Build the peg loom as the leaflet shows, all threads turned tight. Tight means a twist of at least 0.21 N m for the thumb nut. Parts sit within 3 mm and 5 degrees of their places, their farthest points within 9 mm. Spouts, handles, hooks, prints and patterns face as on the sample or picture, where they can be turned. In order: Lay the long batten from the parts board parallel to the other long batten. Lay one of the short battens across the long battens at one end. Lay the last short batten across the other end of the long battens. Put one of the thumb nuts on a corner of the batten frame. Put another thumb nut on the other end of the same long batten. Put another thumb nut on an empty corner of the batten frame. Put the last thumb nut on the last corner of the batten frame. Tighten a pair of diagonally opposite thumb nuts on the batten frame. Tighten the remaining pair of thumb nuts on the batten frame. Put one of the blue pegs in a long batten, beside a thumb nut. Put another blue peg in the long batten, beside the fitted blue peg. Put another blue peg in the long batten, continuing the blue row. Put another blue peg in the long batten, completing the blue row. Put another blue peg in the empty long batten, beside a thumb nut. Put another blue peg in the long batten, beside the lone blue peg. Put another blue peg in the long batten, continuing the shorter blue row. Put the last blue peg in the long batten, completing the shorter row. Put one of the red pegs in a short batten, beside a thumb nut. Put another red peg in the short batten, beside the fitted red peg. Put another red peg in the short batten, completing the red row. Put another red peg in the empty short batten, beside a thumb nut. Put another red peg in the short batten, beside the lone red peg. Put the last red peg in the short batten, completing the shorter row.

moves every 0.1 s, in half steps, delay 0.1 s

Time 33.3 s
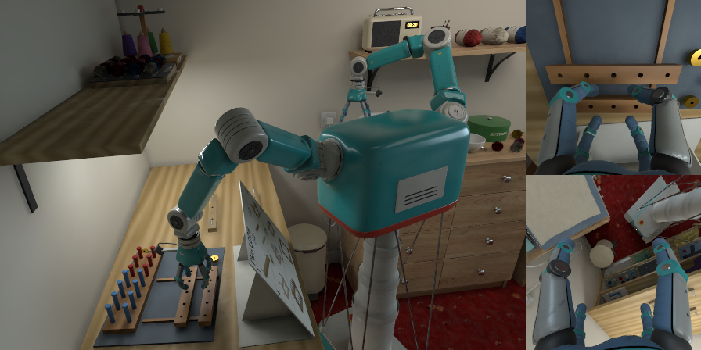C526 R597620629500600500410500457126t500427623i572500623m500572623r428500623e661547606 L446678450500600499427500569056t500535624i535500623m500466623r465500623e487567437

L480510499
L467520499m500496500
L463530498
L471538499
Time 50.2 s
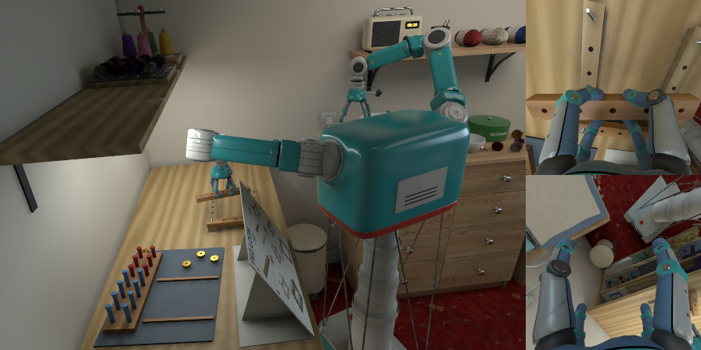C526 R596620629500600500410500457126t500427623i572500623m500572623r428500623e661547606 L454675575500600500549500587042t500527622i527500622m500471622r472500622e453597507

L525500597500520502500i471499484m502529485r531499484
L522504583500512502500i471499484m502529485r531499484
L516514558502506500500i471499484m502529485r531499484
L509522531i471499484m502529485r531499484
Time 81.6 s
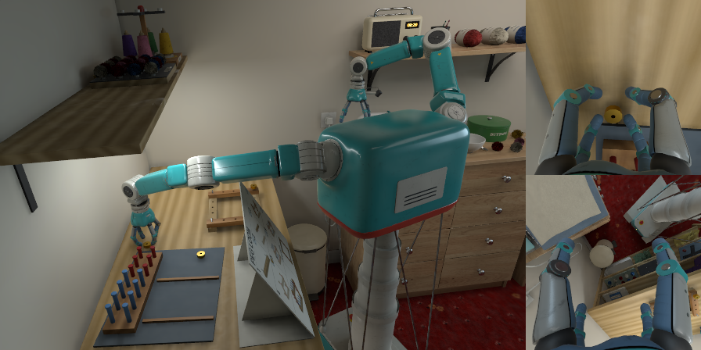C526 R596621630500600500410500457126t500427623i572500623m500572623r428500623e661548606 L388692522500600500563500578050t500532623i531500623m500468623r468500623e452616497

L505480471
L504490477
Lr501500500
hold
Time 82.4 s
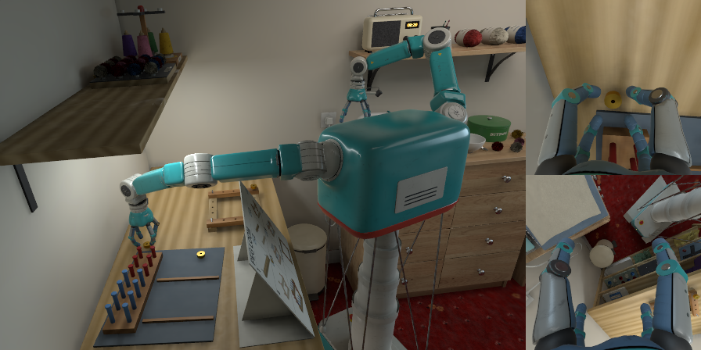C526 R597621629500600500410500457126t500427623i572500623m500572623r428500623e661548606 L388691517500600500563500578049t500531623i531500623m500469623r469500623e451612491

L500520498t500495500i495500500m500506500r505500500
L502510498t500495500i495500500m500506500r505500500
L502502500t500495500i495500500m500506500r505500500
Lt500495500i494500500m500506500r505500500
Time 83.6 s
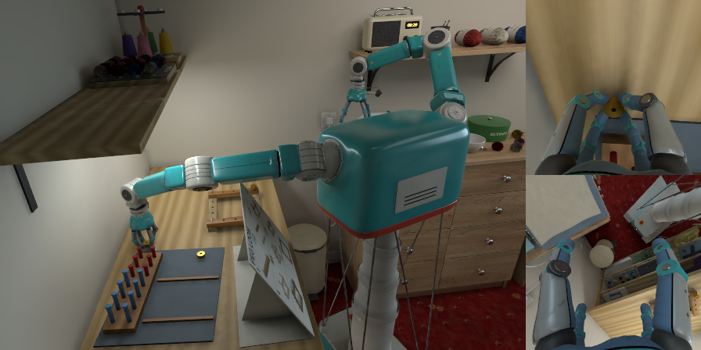C526 R596621630500600500410500457126t500427623i572500623m500572623r428500623e661548606 L388692517500600500563500578021t500518623i517500623m500483623r482500623e452615492

L530440548t500478487m500531479
Re500498500 L544452570i470500479r529500480e500452502
L553472584r529500481
L558486592
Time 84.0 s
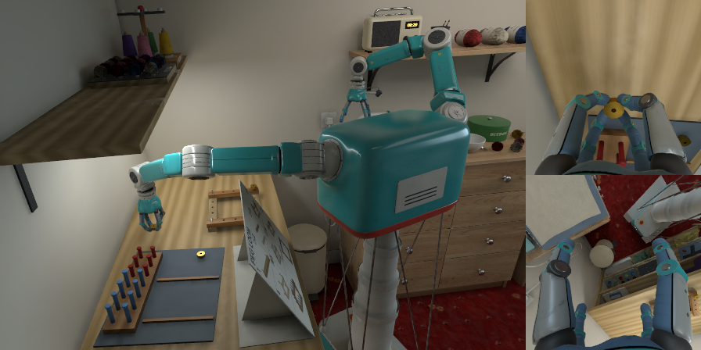C526 R597620629500600500410500457126t500427623i572500623m500572623r428500623e661547606 L395682529500600500563500578020t500517623i516500623m500484623r483500622e451605490

L561494593
L559496595
L559496593
L561496593
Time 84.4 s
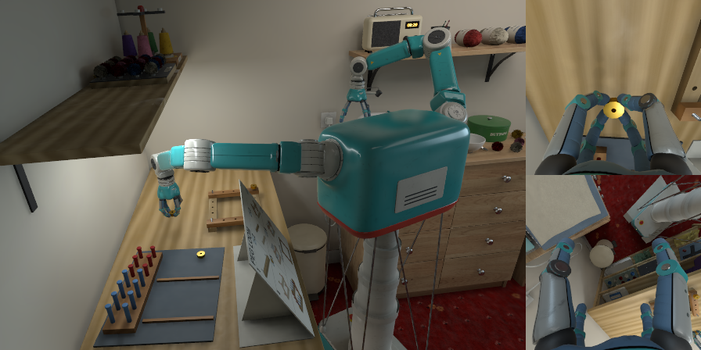C526 R597621629500600500410500457126t500427623i572500623m500572623r428500623e661547606 L408681550500600500563500578020t500517623i516500623m500484623r483500622e451602496

L560496591
L559496593
L559498593
L558498592
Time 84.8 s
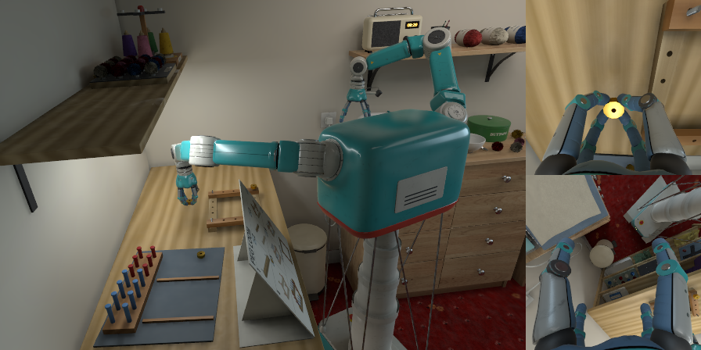C526 R597621629500600500410500457126t500427623i572500623m500572623r428500623e661547606 L420681570500600500563500578020t500517623i516500623m500484623r483500622e453604508

L558496592
L556496588
L553496582
L541496562
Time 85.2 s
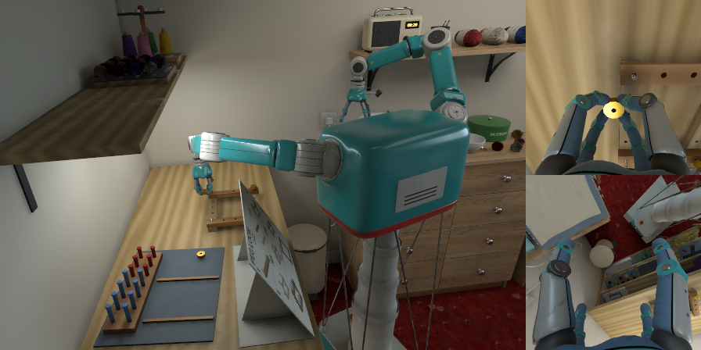C526 R597621630500600500410500457126t500427623i572500623m500572623r428500623e661547606 L432681590500600500563500578020t500517623i516500623m500484623r483500622e458607524

L527496540
L511496518
hold
hold
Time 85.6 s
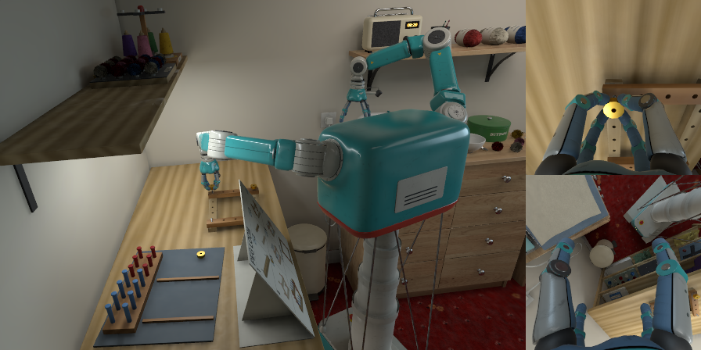C526 R597621630500600500410500457126t500427623i572500623m500572623r428500623e661547606 L437681598500600500562500578020t500517623i516500623m500484623r483500622e463609533

L502498498
hold
L501500496
L501504494
L501508494e500498498
L501508496
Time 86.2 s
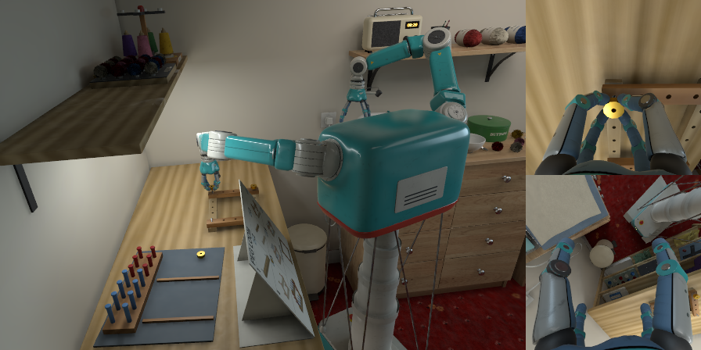C526 R597621630500600500410500457126t500427623i572500623m500572623r428500623e661547606 L437682597500600500563500578020t500517623i516500623m500484623r483500622e463609533

L502506498
L502508498
L500508498
L500506498
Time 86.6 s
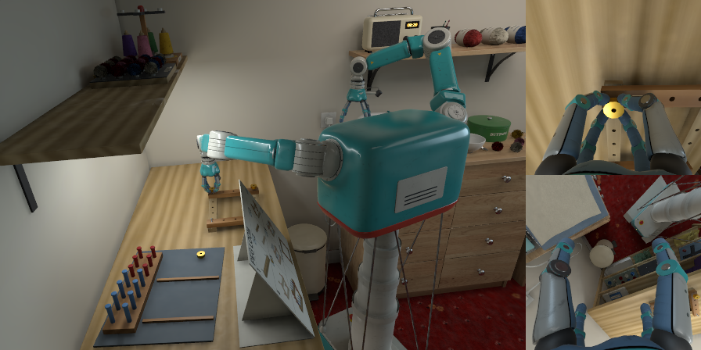C526 R596621630500600500410500457126t500427623i572500623m500572623r428500623e661547606 L437684597500600500563500578020t500517623i516500623m500484623r483500622e463609533

L502502498
L502500500
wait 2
Lt500489494i484500491m500517491r516500492
L502498500t500501500i499500500m500501500r501500500
Lt500502500i501500500m500499500r499500500
L502496500t500502500i502500500m500498500r498500500
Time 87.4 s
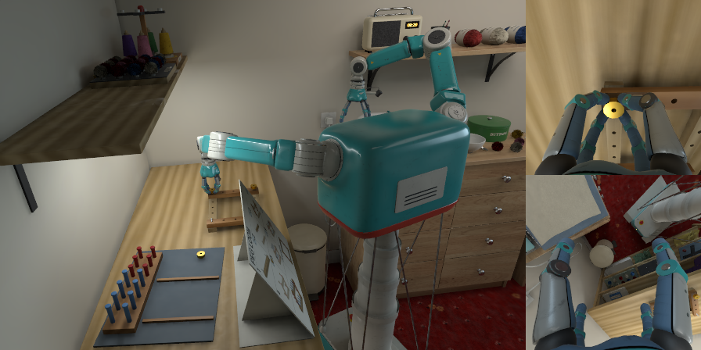C526 R597621629500600500410500457126t500427623i572500623m500572623r428500623e661547606 L437685597500600500562500578022t500518623i517500623m500482624r482500623e464610533

L502482500t500503500i503500500m500497500r497500500
L501464496t500508500i509500500m500491500r492500500
L501454482t500512500i514500500m500484499r487500500
L500458462t500510500m500488499r489500500
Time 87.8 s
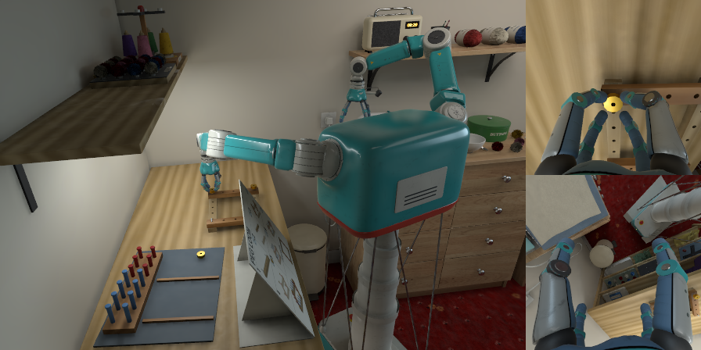C526 R597621630500600500410500457126t500427623i572500623m500572623r428500623e661547606 L438681597500600500563500578034t500524623i523500623m500477624r477500623e463608532

L501474433t500506500
L503490408m500498500
L502496394t500501500i501500500
L504498392
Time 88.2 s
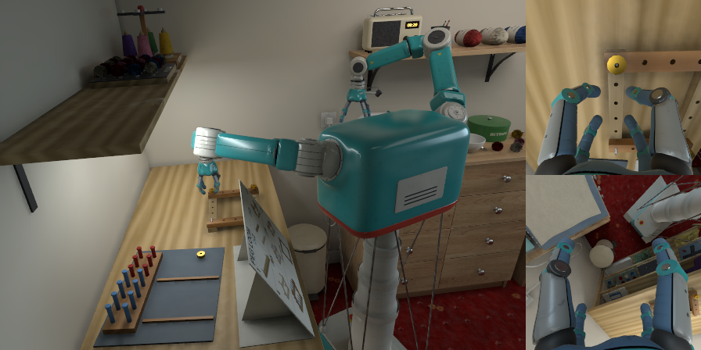C526 R596621630500600500410500457126t500427623i572500623m500572623r428500623e661547606 L438677581499600500563500578051t500532623i533500623m500467623r468500623e456601517

L504498392
L504498392
L504496392
L504496392
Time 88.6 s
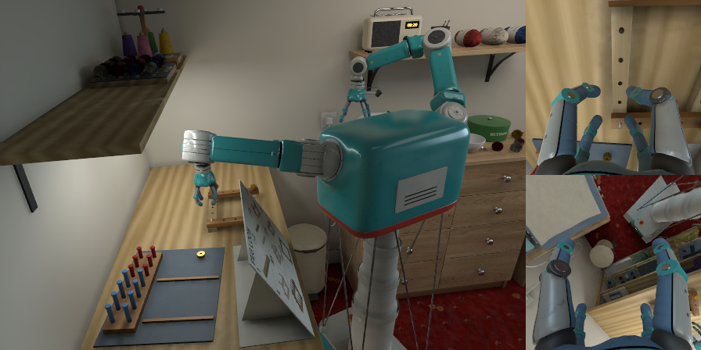C526 R596621630500600500410500457126t500427623i572500623m500572623r428500623e661547606 L438677558500600500563500578052t500532623i533500623m500467623r467500623e452595495

L504498392
L504498392
L504498392
L504498392
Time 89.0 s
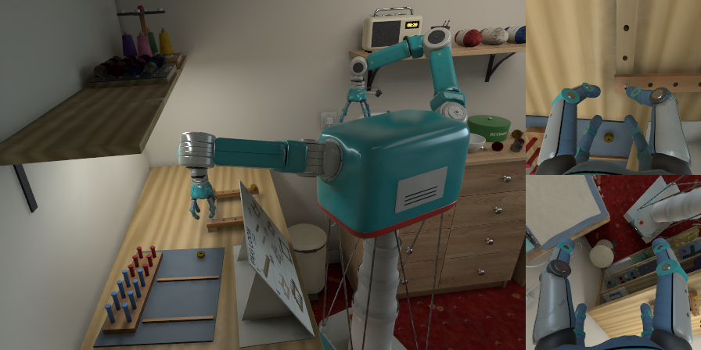C526 R596621629500600500410500457126t500427623i572500623m500572623r428500623e661547606 L439677534500600500562500578052t500532623i533500623m500467623r467500623e455590475

L502498392
L502498394
L503498400
L503502410e537480445
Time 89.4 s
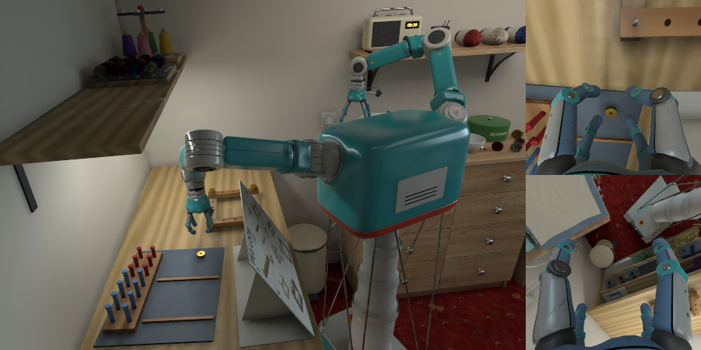C526 R597621629500600500410500457126t500427623i572500623m500572623r428500623e661547606 L440677511500600500563500578052t500532623i533500623m500467623r467500623e462583458

L503522433
L501540457
L500546476
L500538490
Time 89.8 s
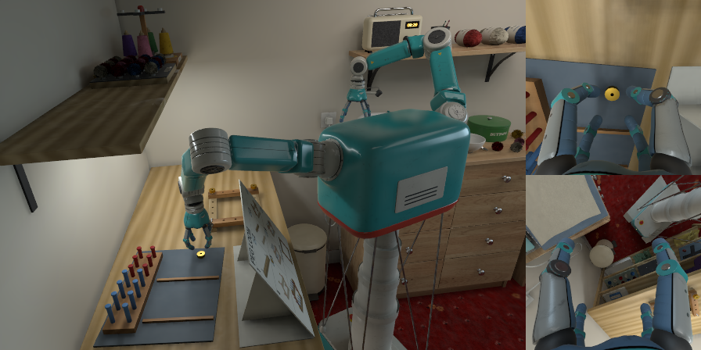C526 R597621629500600500410500457126t500427623i572500623m500572623r428500623e661547606 L440683498500600500563500578052t500532623i533500623m500467623r467500623e467581451

L502520498
hold
L500498500
hold
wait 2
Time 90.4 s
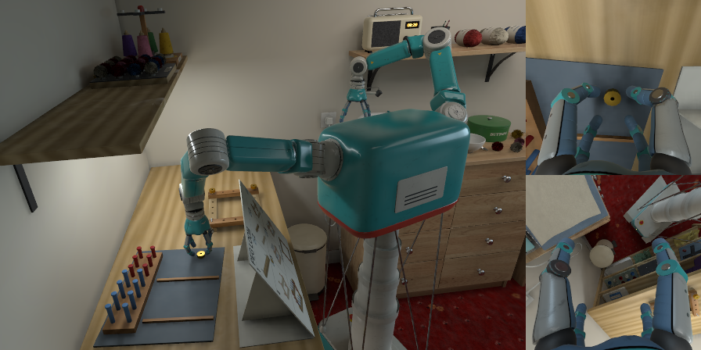C526 R597621629500600500410500457126t500427623i572500623m500572623r428500623e661547606 L440687498500600500563500578052t500532623i533500623m500467623r467500623e465582453

L498512500t500495500i495500500m500505500r505500500
L498524500
L498526500i495500500r505500500
L500520500t500496500i495500500m500505500r505500500
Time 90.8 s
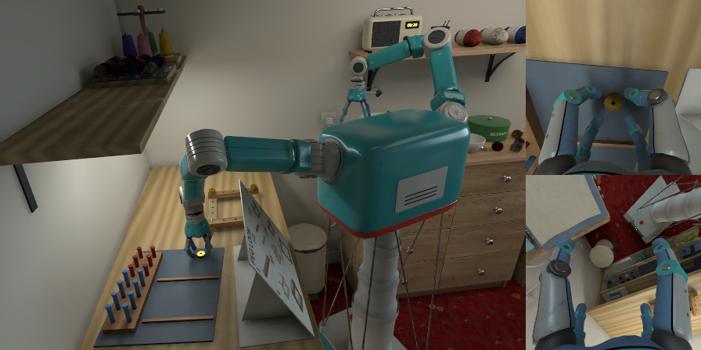C526 R596621629500600500410500457126t500427623i572500623m500572623r428500623e661547606 L440690498500600500563500578044t500528623i529500623m500471623r471500623e464583455

L500510498t500496500i495500500m500505500r505500500
Lt500496500i495500500r505500500
L500498500t500496500i494500500m500505500r505500500
Lt500496500i494500500m500505500r505500500
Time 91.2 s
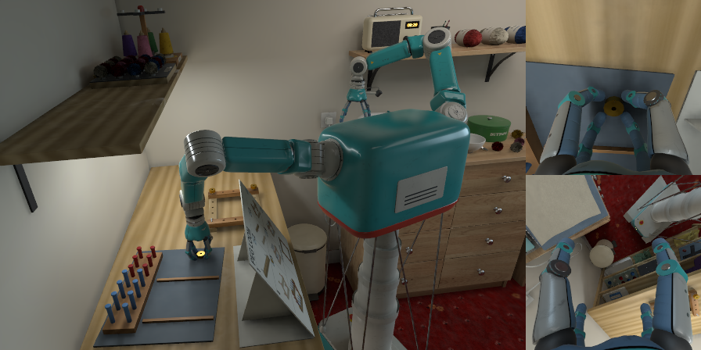C526 R597620629500600500410500457126t500427623i572500623m500572623r428500623e661547606 L439693498500600500563501578035t500524623i524500623m500476623r476500623e462585457

Lt500496500i494500500m500505500r505500500
Lt500496500i494500500m500505500r505500500
Lt500496500i494500500m500505500r505500500
L500496500t500495500i499500499m500501500r500500499
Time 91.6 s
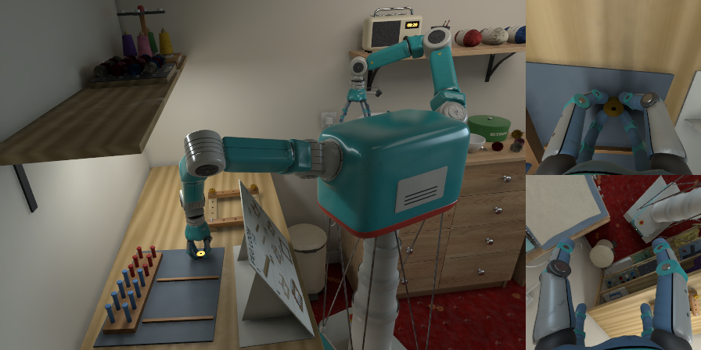C526 R597621629500600500410500457126t500427623i572500623m500572623r428500623e661547606 L440693498500600500563501578026t500519623i519500624m500480623r480500624e462585457

L500482500t500493497i487500494m500512495r513500494
L501466506t500485491i475500485m500523486r524500486
L505452528t500480486i468500477m500532478r532500479
L507448552i469500478m500530479
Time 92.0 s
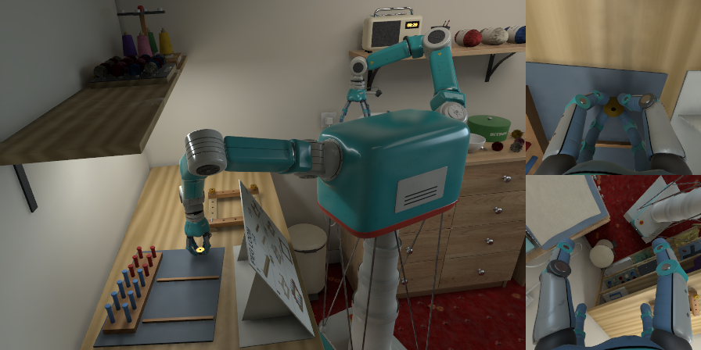C526 R597620629500600500410500457126t500427623i572500623m500572623r428500623e661547606 L440688499500600500563501578021t500517622i517500623m500482623r482500623e464583455

L507460578t500481488i470500479m500529480r530500480
L508476594t500482489
L507486600
L509492602
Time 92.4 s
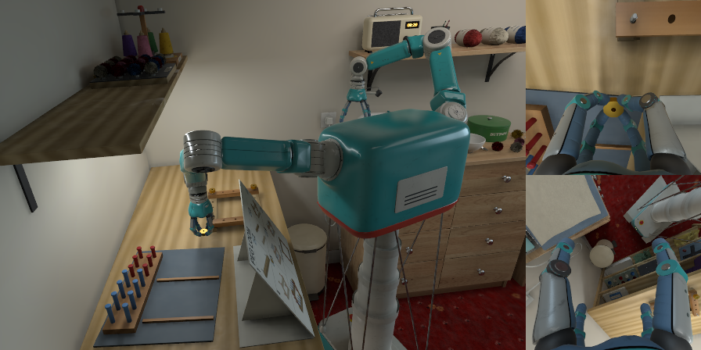C526 R596621629500600500410500457126t500427623i572500623m500572623r428500623e661547606 L441681517500600500563500578020t500516621i516500623m500483622r483500622e461585460

L511496598
L509498588
L505498566e485512555
L505498542
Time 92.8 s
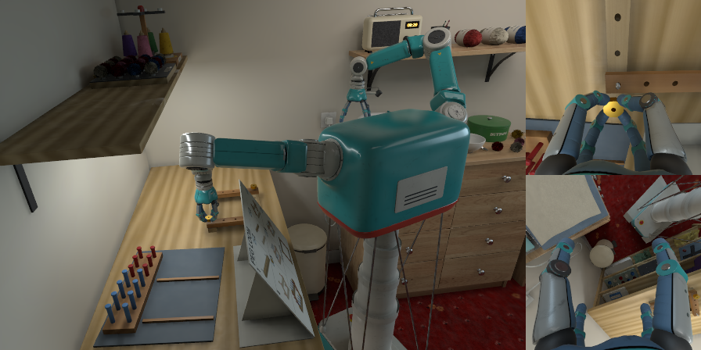C526 R596621630500600500410500457126t500427623i572500623m500572623r428500623e661547606 L443681538500600500563500578020t500516621i516500623m500483622r483500622e454590475

L503496520
hold
hold
hold
L502500498
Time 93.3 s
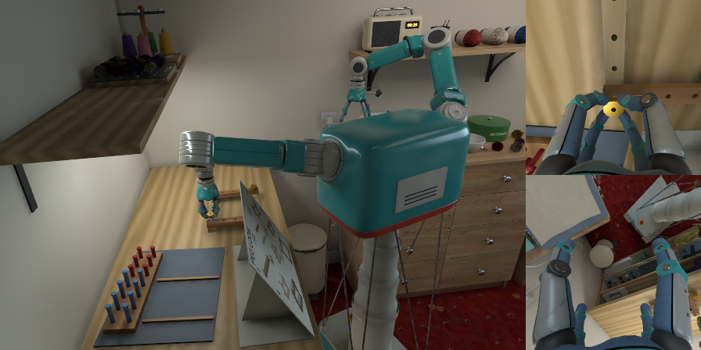C526 R597621629500600500410500457126t500427623i572500623m500572623r428500623e661547606 L443681542500600500562500578020t500516621i516500623m500483622r483500622e453591480

L504502497
L503506495
L502506498
L502506498
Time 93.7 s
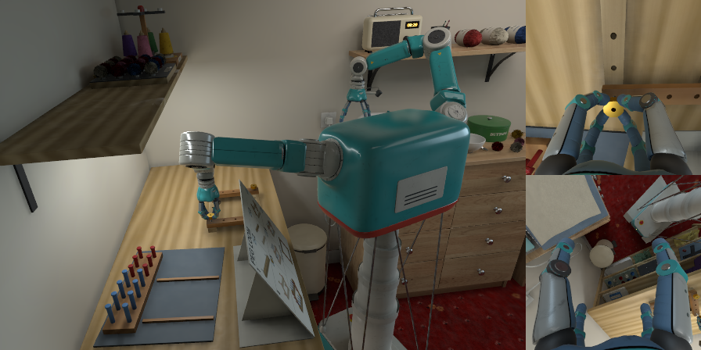C526 R597621629500600500410500457126t500427623i572500623m500572623r428500623e661547606 L444682541500600500562500578020t500516621i516500623m500483622r483500622e453591480

L500508500
L500508500
L500506498
L502504498
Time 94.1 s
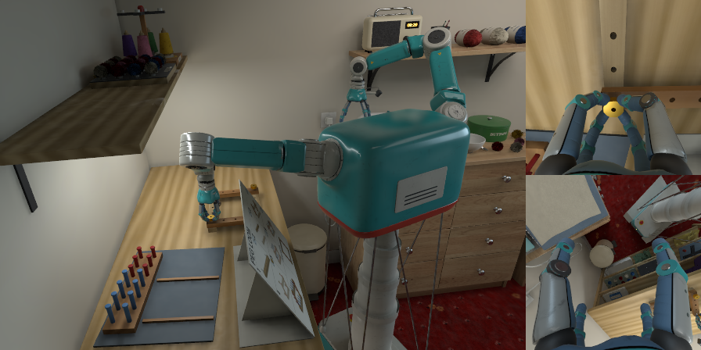C526 R596621629500600500410500457126t500427623i572500623m500572623r428500623e661547606 L444684541500600500563500578020t500516621i516500623m500483622r483500622e453592481

hold
hold
R501506496500488500500t500508500i492500500m500492500r508500500 Lt500491496i483499492m500516492r516499492
R501514494500472500500t500512500i488500500m500488500r512500500 Lt500501500i499500500m500501500r501500500
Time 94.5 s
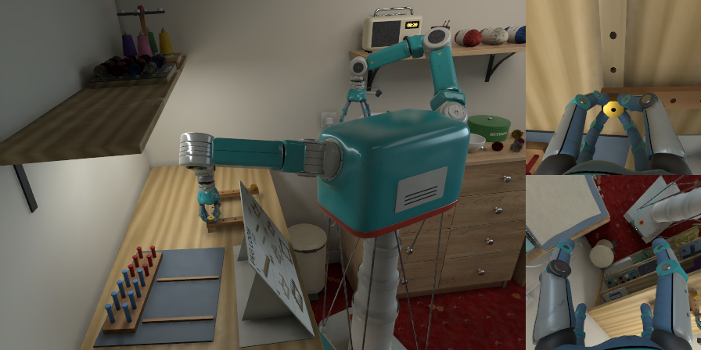C526 R597621629500600500410500456126t500428623i572500623m500572623r428500623e661547606 L444685541500600500562500578020t500516622i516500623m500483622r483500622e453592481

R503518493500452500500t500511500i489500500m500489500r511500500 Lt500501500i501500500m500499500r499500500
R503518493500434500500t500509499i490500499m500490499r510500499 L500496500t500502500i502500500m500498500r498500500
R501516494500422500500t500506500i490500500m500490500r510500500 L500482500t500503499i503500499m500497499r497500499
R501514494500418502500t500505500i489500500m500489500r511500500 L502462500t500507500i508500499m500494500r494500500
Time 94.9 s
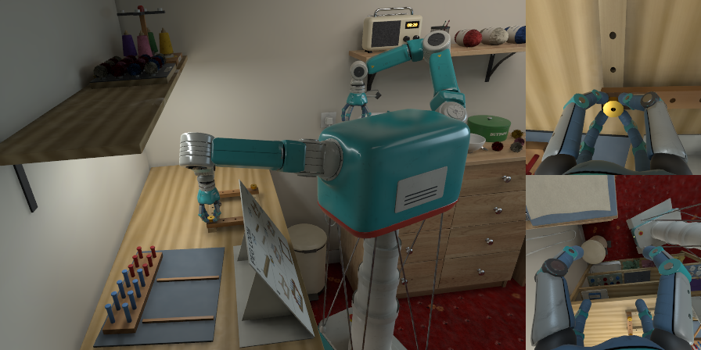C526 R597625628500600500434500425102t500442623i558500623m500558623r442500623e662550609 L444684541500600499563500578026t500519622i519500623m500480623r480500623e453592481

R503514493498416502500t500505500i488500500m500488500r512500500 L504436501500496500500t500506501i508500500m500494500r493500500
R503514493498416500500t500506500i489500500m500489500r511500500 L511418504500490500500t500505501
R503514495500416500500t500508500i489500500m500489500r511500500e504518511 L525414516500478500500r497500501
R503514493500416502500t500508500i488500500m500488500r512500500e506516509 L539420528500466500500i501500500
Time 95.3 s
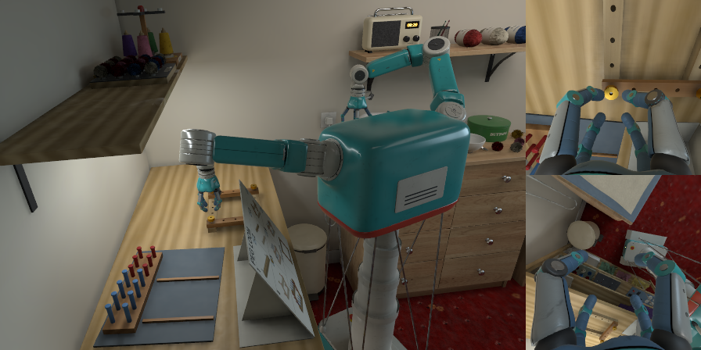C526 R597629627500600499491499400083t500448623i545500623m500545623r455500623e664556613 L445670542500600500558500581038t500525623i526500623m500474623r474500623e454588477

R501512494500416502500t500509500i488500500m500488500r512500500 L556436541500452500500
R503514493500418500500t500508500i488500500m500488500r512500500 L570456551500440500500
R501514496500418500500t500512500i494500500m500494500r506500500 L579476558500436498500e494496560
R501514494500416502500t500512500i494500500m500494500r506500500 L581490561500434498500e496494570
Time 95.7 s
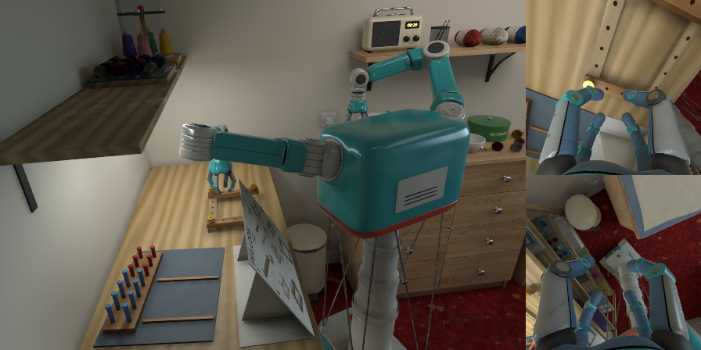C526 R597632626501600499551499414059t500459623i531500624m500531624r469500624e665560615 L458659552500600500524500597039t500526623i527500623m500474623r473500624e454586481

R501514494500414502500t500512500 L583496561500434500500
R503514493500416500500t500504499i491500498m500491498r509500498 L585498561500434500500
R501514494500416500500t500512496i479500492m500479492r521500492e502516510 L585496561500434500500
R501514494500416502500t500504499i495500499m500495499r505500499e503516508 L583496561500432500500
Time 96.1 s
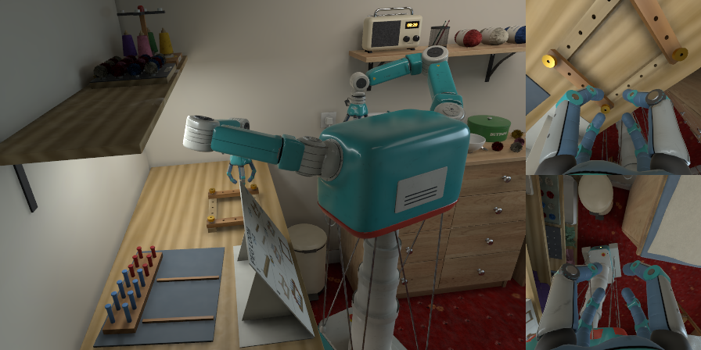C526 R598636625501600500592499461041t500471623i525500623m500525623r475500623e666565618 L476658566500600499476501597039t500526623i527500623m500474623r473500624e454585497

R503514493498416502500t500501501i506500502m500506502r494500502e503518508 L583498561502432500500
R503514493498416500500 L583498561502434500500
R503512495500416500500 L583496561500434500500
R501512494500416502500 L583498561500434500500
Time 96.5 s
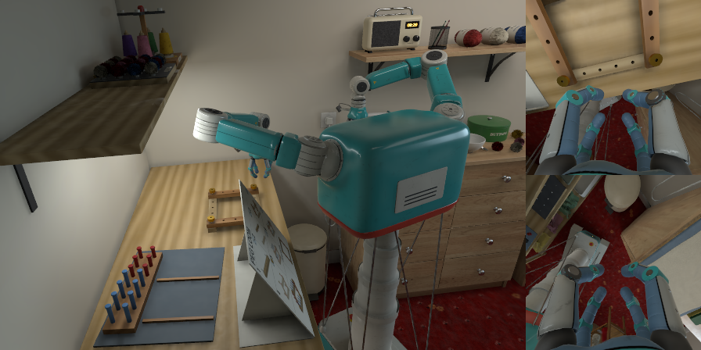C526 R598639624501600499597499522038t500473623i525500623m500525623r475500623e667568620 L494658579500600500433500574039t500526623i527500623m500474623r473500624e458586517

R501514494500416502500i501500500m500501500r499500500 L585498561502434500500e547496587
R503514493500416502500 L583496561502434500500
R503514493500416502500e501514506 L583496561500432500500
R503514493500416500500e501512506 L583498561500434500500
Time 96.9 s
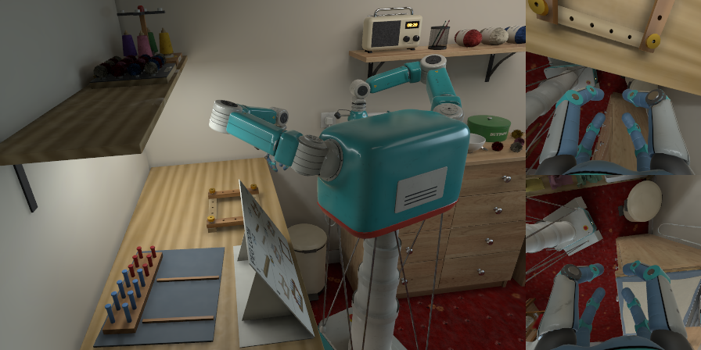C526 R598643623500600500566500575040t500473623i526500623m500526623r474500623e667573622 L512658593500600500406500534039t500526623i527500623m500474623r473500624e468586536

R501514494500416500500e499516506 L583498559502438500500
R501514494500416502500e501518506 L581498559502442500500
R503514493500420502500e503518506 L579498558500456500500
R503514493500428502500e501516506 L572496553500472500500
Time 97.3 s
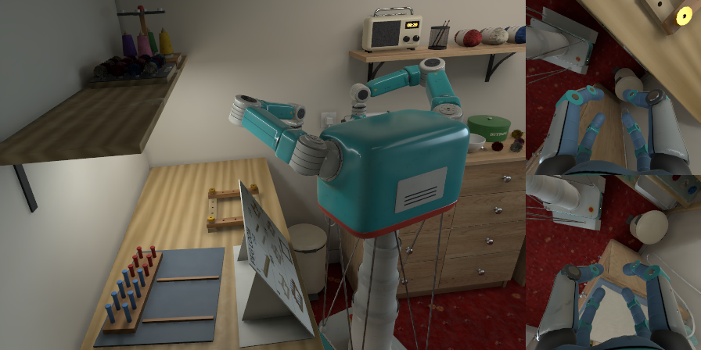C526 R598646622500600500509500600040t500473623i526500623m500526623r474500623e668576623 L530658607500600500401500490039t500526623i527500623m500474623r473500624e483586552

R503518491500446500500 L555498537502486500500
R503518491500466500500 L536498522502494500500
R501510494500484500500 L516496511
hold
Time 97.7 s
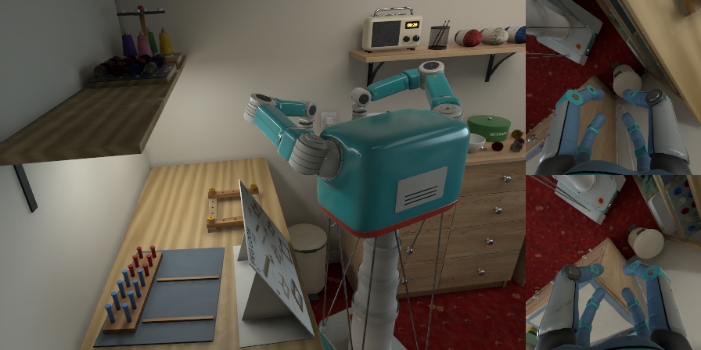C526 R599651621500600500474500597040t500473623i526500623m500526623r474500623e668579624 L541658614500600500402500480039t500526623i527500623m500474623r473500624e495588560

hold
R500496498500500500500
L502498498
hold
hold
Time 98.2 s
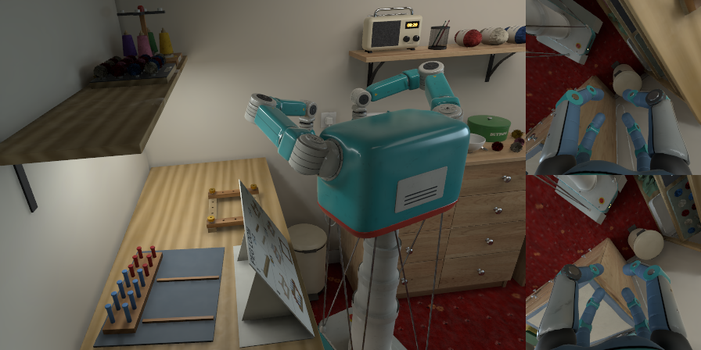C526 R599651621500600500473500596040t500473623i526500623m500526623r474500623e668580624 L541658615500600500402500480039t500526623i527500623m500474623r473500624e496588560

Re503514504
Re508536509
R502498498e510554512
Re508564513
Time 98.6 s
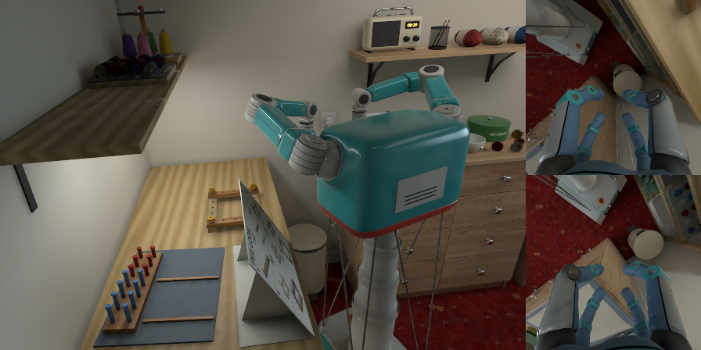C526 R599651621500600500473500596040t500473623i526500623m500526623r474500623e668583625 L541658614500600500402500480039t500526623i527500623m500474623r473500624e496588560

Re508564511
Re501562508
Re499564506 Le500504502
R500498498498500500500e497568505
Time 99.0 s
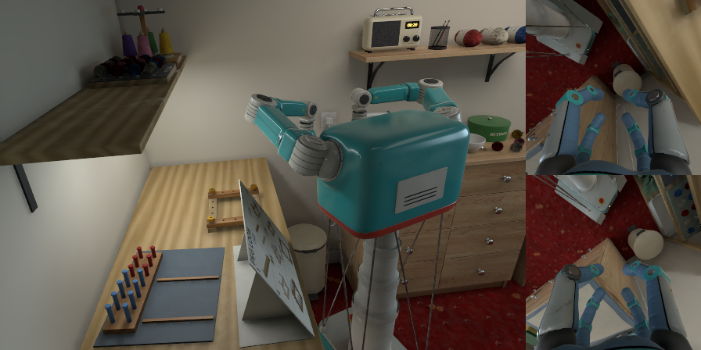C526 R599651621501600500473500596040t500473623i526500623m500526623r474500623e670596628 L541658614500600500402500480039t500526623i527500623m500474623r473500624e496588560

R500496498e492568501
Re492574499
Re485572496
Re485566494
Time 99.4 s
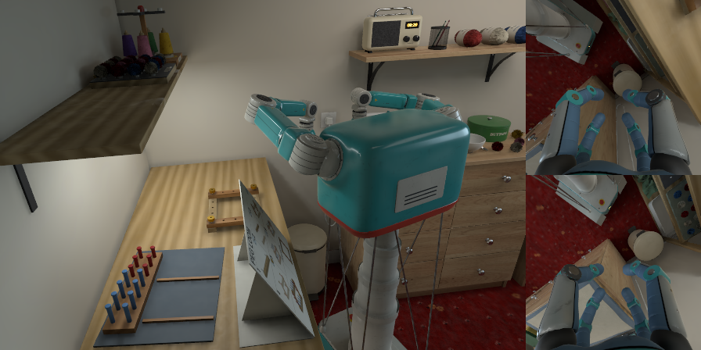C526 R599651621500600499473501596040t500473623i526500623m500526623r474500623e668611628 L541658614500600500402500480039t500526623i527500623m500474623r473500624e496588560

hold
R502498498
hold
hold
hold
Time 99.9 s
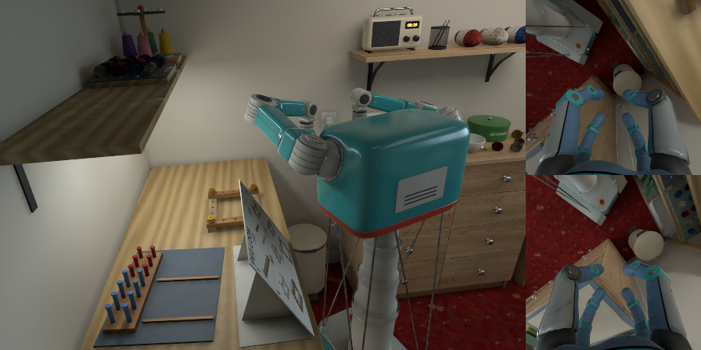C526 R599651621501600499473501596040t500473623i526500623m500526623r474500623e666620627 L541658614500600500402500480039t500526623i527500623m500474623r473500624e496588560

Le508480499
Le522456500
L502496498e530442497
Le536444498
